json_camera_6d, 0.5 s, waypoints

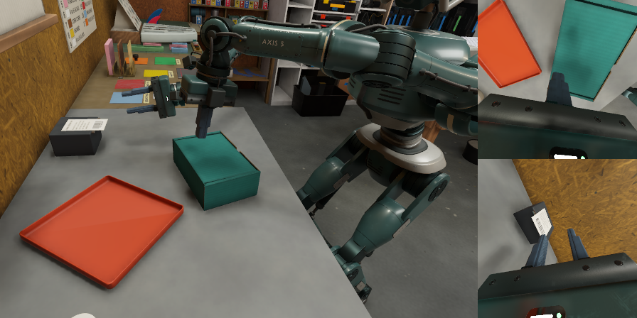R -309 -160 789, -97 20 -16, -9 -86 -50, 38. L -85 -61 636, -23 86 46, 85 -5 52, 0. Base. Camera 460, 9 -83 -54
{"right": {"position": [-0.309, -0.160, 0.789], "rotation": [0.238, 0.464, -0.853, -0.093, -0.863, -0.496], "gripper": 0.038}, "left": {"position": [-0.085, -0.061, 0.636], "rotation": [-0.471, -0.515, 0.716, 0.851, -0.050, 0.524], "gripper": 0.000}, "base": [0.000, 0.000, 0.000]}

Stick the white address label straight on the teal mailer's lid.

{"right": {"position": [-0.354, -0.112, 0.811], "rotation": [0.235, 0.520, -0.821, -0.067, -0.834, -0.548], "gripper": 0.038}, "left": {"position": [-0.085, -0.061, 0.636], "rotation": [-0.471, -0.514, 0.716, 0.851, -0.051, 0.523], "gripper": 0.000}, "base": [0.000, 0.000, 0.000]}
